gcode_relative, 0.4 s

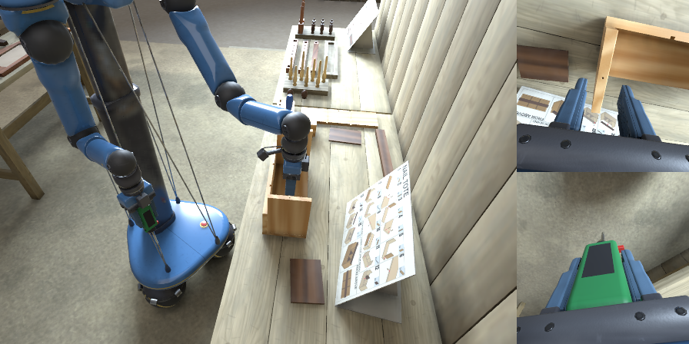R 329 -241 148, 12 -1 -99, 0 100 -1, 46. L 659 78 255, 0 0 -100, -53 85 0, 40. Base. Camera 1033 -523 993, -46 55 -69, 77 64 -1

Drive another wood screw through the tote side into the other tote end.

T1 G91 G1 X-0.1 Y0.4 Z9.7 A0.0 B0.0 C0.0 S36.4
T2 G91 G1 X0.5 Y-0.3 Z9.7
